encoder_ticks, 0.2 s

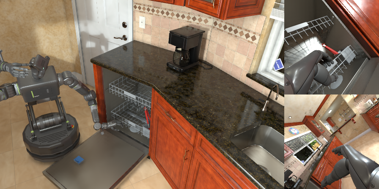R joints 135 37 -27 133 -108 86 -42, 405 -42 980, 21 97 -10, 97 -20 13, 96, tips 15 -12 123, 21 106 124, 4 106 125, -13 107 122, -28 104 102. L joints 14 35 -20 73 128 83 -50, 365 594 167, 13 70 -70, -14 -69 -71, 36, tips 15 -21 124, 21 -73 125, 4 -72 125, -12 -72 122, -28 -75 109. Torso joints 13. Camera 1919 -15 1667, -73 40 -55, 46 89 2
3578,2472,1742,3564,814,3028,1569,96,15,-12,123,21,106,124,4,106,125,-13,107,122,-28,104,102,2206,2447,1821,2880,3504,2991,1478,36,15,-21,124,21,-73,125,4,-72,125,-12,-72,122,-28,-75,109,13

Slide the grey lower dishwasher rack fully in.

3579,2471,1741,3564,813,3028,1569,96,15,-12,123,21,106,124,4,106,125,-13,107,122,-28,104,102,2200,2443,1824,2937,3501,3025,1437,40,15,-19,124,21,-74,125,4,-74,125,-12,-75,122,-28,-76,109,13
